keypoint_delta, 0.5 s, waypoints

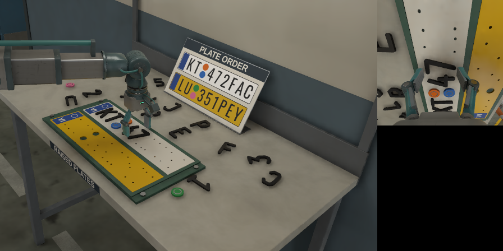R -120 681 1105, 0 100 0, -73 0 -68, 74. Camera 710, 4 51 86, 100 -7 0

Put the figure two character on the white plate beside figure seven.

R381486670511501502489501497
